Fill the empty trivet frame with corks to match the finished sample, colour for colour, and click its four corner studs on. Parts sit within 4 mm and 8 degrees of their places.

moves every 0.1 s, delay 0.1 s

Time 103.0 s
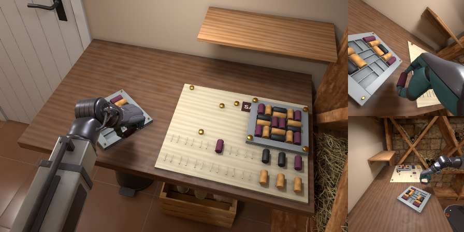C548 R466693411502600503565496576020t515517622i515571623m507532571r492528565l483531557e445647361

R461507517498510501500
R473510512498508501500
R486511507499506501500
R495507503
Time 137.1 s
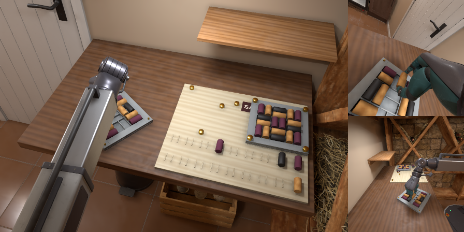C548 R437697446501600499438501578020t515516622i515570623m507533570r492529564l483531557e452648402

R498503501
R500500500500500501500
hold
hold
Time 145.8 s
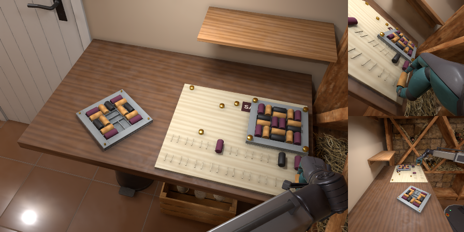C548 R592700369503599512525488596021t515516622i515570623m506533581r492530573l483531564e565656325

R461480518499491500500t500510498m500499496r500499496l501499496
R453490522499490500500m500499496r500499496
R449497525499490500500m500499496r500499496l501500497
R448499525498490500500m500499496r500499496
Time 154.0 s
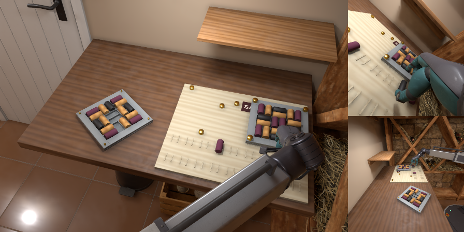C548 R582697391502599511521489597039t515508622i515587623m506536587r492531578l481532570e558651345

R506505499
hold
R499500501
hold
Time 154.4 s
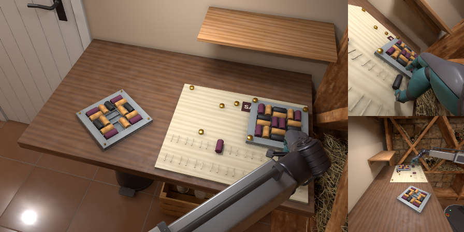C548 R586699390503599512526488596039t515508622i515587623m506536587r492531578l481532570e560653343

hold
hold
hold
R498499501
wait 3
R499505501t500502500i500496500
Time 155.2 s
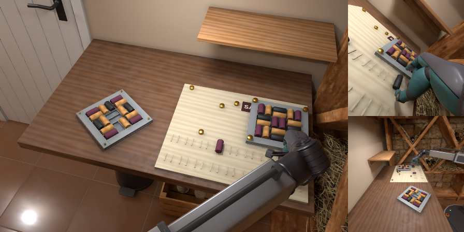C548 R586699390503599512526488596039t515508622i515587623m506536587r492531578l481532570e560653343

R499510501t500503500i500495500
R499513501
R500512500t500502500
R500509500t499502500
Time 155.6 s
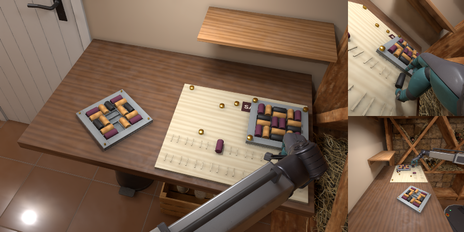C548 R586703390503599512525488596034t515510622i516582623m506537587r492531578l481532570e559656343

R499506501
R499503501t500499500i500498501l501500500
Rt500502500i499500500
hold
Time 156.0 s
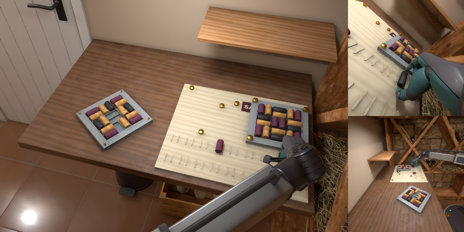C548 R586705390503599512526488596033t515512622i516582623m506537587r492531578l481532570e559659343

Rt500502500
Ri500501500
R499500501t500503500i500497500
R499501501t500507500i500494500
Rt500510500i500491500
Rt500509500i500491500
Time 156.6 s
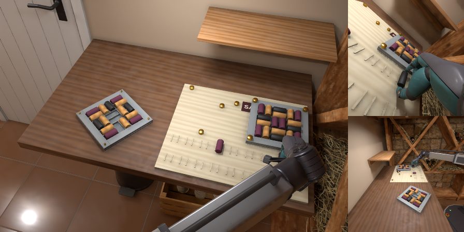C548 R586705390503599512526488596027t515516622i515579623m506537587r492531578l482532570e559659343

Rt500502500i500494500
Rt501498499i501493499
Rt501503498i501489499m500498496r500499496l501500497
R500499501t501509497i501487498l502499496
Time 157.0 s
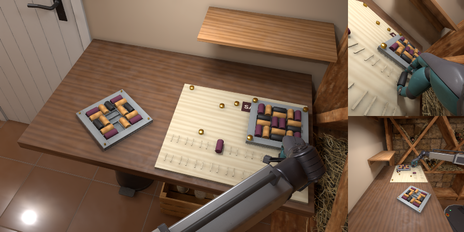C548 R586705390503599512526488596022t515518622i515575623m506537587r492531578l482532570e559659343

R500490501t501512498i501491499m500498496r500499496
R497479501500499499500t501515498i501489499m500498496r500499496l502499496
R485473504499495499500m501498496r500499496l501499496
R472472509499492500500t500513497m501499496r500499496
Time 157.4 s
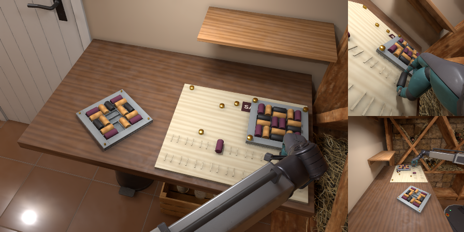C548 R586701390503599512525488596021t515518622i515572623m506534582r492530574l483531566e559656343

R458481513498490500500t500512497i501487498m500499496r500499496l501500496
R449490515498490500500m500499496r500499496l501500496
R446497516499490500500t501511498i502487498m500499496r500499496
R445499516499490500500i502488498m500499496r500499496l500500497
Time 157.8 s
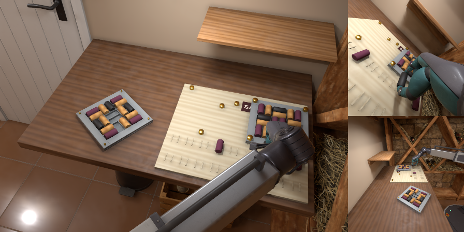C548 R570693394503599510512490599020t515518622i515572623m507533577r492529569l483530561e548648347

R445500516499489500500m500499496r500500496
R446500516498489500500
R445501516498490501500i501489499m500500497r499500497l501501499
R445500516499490501500
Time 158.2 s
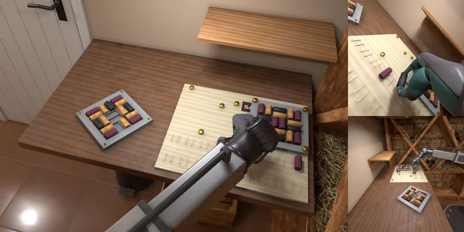C548 R549693400502600509499491600019t515517622i515572623m507532573r492528566l483530558e531647353

R446500515499490500500t501514497m500501498r500500498
R446500515499490500500
R445500516499490501500
R445500516498490501500
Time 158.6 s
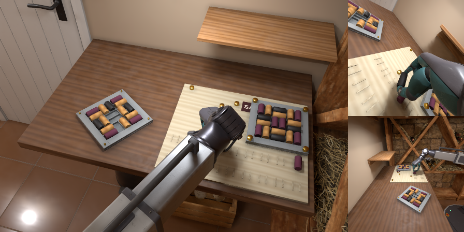C548 R526693406501600507484494599019t515518622i515572623m507532570r492528564l483531556e514647359

R446500516498489500500
R446500516499489500500t501512498
R446500516499490501500
R446500515499490501500
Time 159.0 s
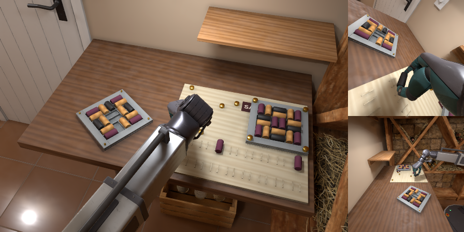C548 R502693413501600504469496595019t515518622i515573623m507533570r492528564l483531556e498646366

R446501515499490500500
R446501515499490500500
R446501516498490500500
R446502516498490501500
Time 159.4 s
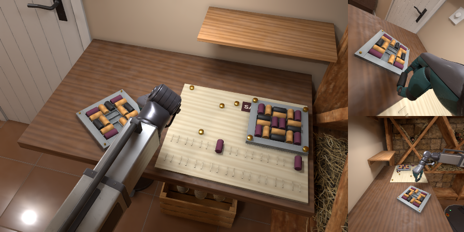C548 R479693419501600503455498589019t515518622i515572623m507533570r492528564l483531556e481646373

R453506514499490501500
R461509511499490501500
R473511508499492500500
R485511505500495500500
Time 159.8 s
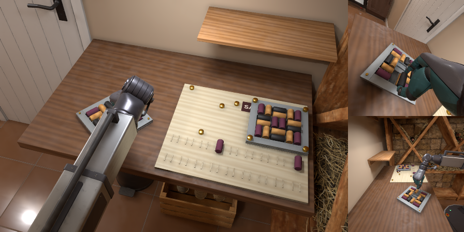C548 R456695425500600500441500581019t515518622i515572623m507533570r492528564l483531556e467647382

R495507502500497501500
hold
hold
hold
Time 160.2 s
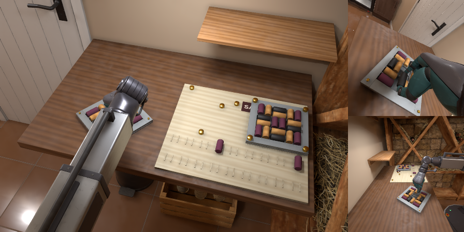C548 R452698426500600500437500577019t515518622i515573623m507533570r492528564l483531556e464650384

hold
hold
R501501500
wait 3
R501506500500501500500
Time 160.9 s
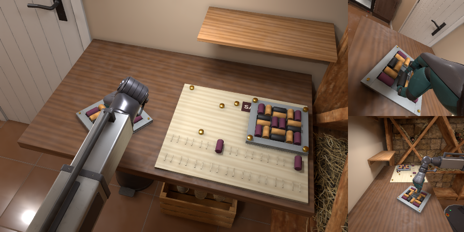C548 R452698426500600500437500577019t515518622i515573623m507533570r492528564l483531556e465650384

R501512500500502500500
R501514500
R501513500
R501510500
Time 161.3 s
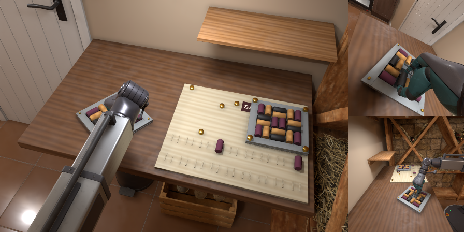C548 R452702426500600500438500578019t515518622i515572623m507533570r492528564l483531556e465653383

R500506501
R500503501
hold
hold
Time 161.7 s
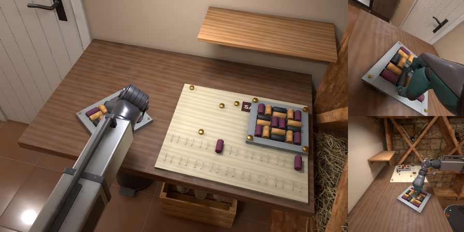C548 R452705426500600500438500578019t515518622i515573623m507533570r492528564l483531556e465656383

hold
R500501500t500506499i501493499
Rt500499500i500499500r500500501
Ri500501500r500500499
Rr500500499
Rt500499500i500501500r500500499
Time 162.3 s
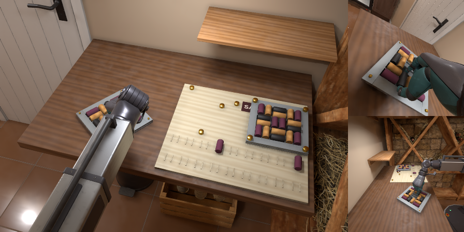C548 R452706426500600500438500579021t515517622i515575623m507533570r493528565l483531556e464656383

Rt500498500
Rt500494500i500504500m500500501r500500501l500500501
R501499501t500490500i500510499m500502505r499501505l499500502
R501490501t500485500i500511499m500501510r499501505l499500508
R503480500500501500500t500489500m500500510l500499508
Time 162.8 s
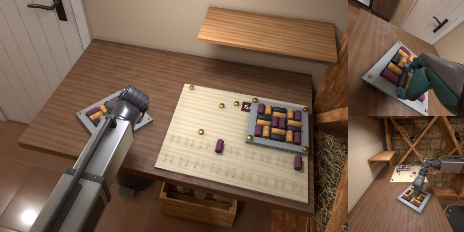C548 R452705426500600500438500578028t515513622i515579623m507533571r493529566l483531557e465656383

R516478496501506500500t500497500m499502511r500501505l500500506
R531481492501511500500t500502500
R543487489502514501500t500504500m499503505r500501503l500501503
R549494488502515501500t500504500r499501503
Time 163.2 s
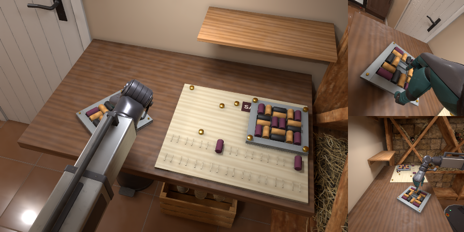C548 R459697424500600501445499583042t515504622i515587622m506535584r492530573l482531564e469649380

R552499487502515500500r499501503l500501502
R553500487502515500500r499501503l500501502
R552500487502515500500l500501502
R552500488501515500500r500500502l500501502
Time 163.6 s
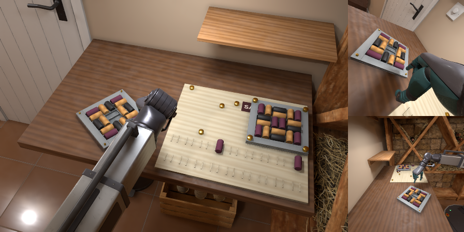C548 R480695419499600504465496593039t515508622i515587622m506536586r491531576l482532567e483649370

R552500488501515499500l500501502
R552501487502514499500
R552501487502514500500l500500502
R552501488502515500500
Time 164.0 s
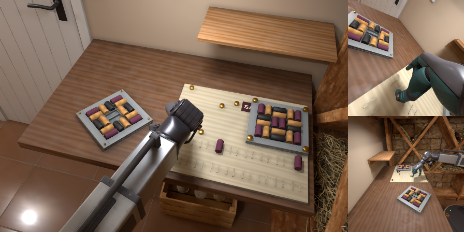C548 R503695413500600507486493599038t515509622i515587622m506536586r491531578l482533569e496649362

R552501488502515499500
R551502487501515499500
R546503488501515500500
R539505491502514500500
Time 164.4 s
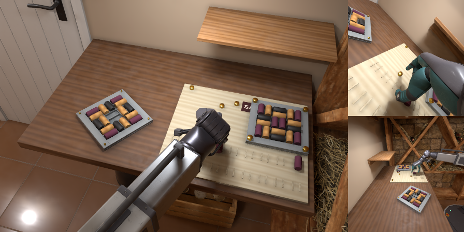C548 R525696407501600510508490599038t515508622i515587622m506536586r491531579l482532570e510650356

R527507494502511499500
R515508497501508499500
R506506499500505499500
hold
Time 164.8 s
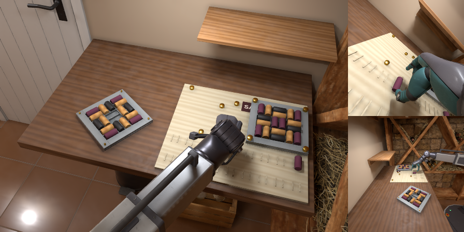C548 R538698404503599512524488596038t515508622i515587622m506536586r491531579l482532570e516653353

R500500501
hold
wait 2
R499501501
hold
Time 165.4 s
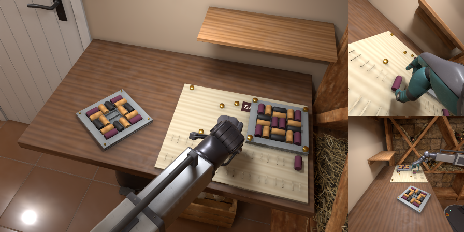C548 R538699404504599512526488596038t515508622i515587622m506536586r491531579l482532570e515653353

R499500501
hold
R499500501
hold
R500504501t500502500i500497500
R500511500t500505500i500493500
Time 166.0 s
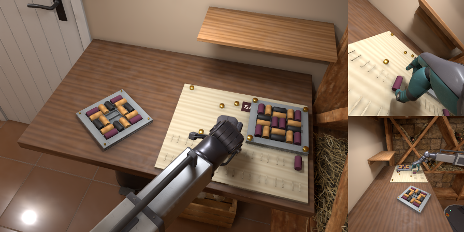C548 R538699404504599512526488596038t515508622i515587622m506536586r491531579l482532570e515654353

R500515500t500509500i500491500
R500513500t500509500i500490500
R500510501t500507500i500489500
R500506501t500504500i500488500
